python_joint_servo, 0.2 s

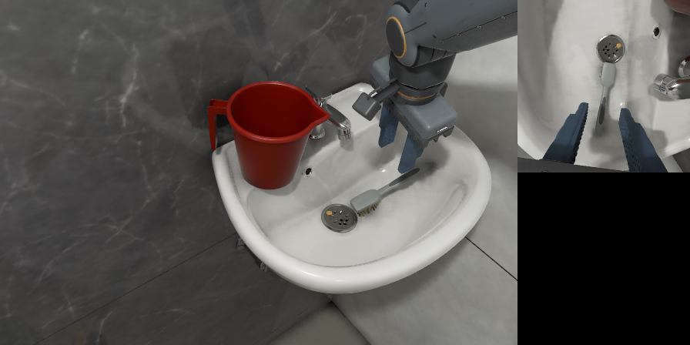R joints -2 22 111 -16 35 81, 640 -17 984, 25 -15 -96, 90 40 17, 44. Torso joints 642. Camera 72 251 1543, 68 -6 -73, -5 -100 4
arm.servo_j([-0.042, 0.377, 1.929, -0.277, 0.608, 1.420])
arm.gripper.move(0.044)
torso.move(0.642)

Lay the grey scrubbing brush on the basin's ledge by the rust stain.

arm.servo_j([-0.026, 0.459, 1.913, -0.326, 0.530, 1.483])
